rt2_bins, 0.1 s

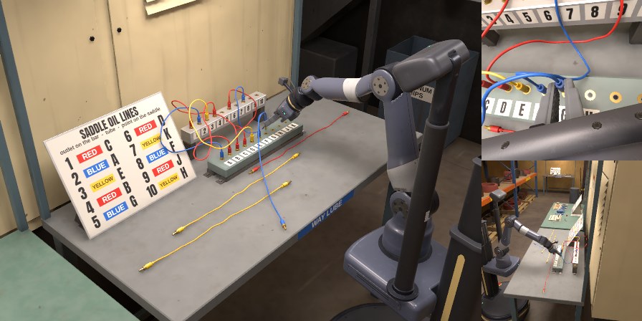R 647 85 962, 60 37 -71, 52 -86 -1, 10. Base. Camera -729 1206 1937, 68 -49 -54, -59 -81 0

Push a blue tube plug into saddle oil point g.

0 128 128 123 128 128 128 255 128 128 128
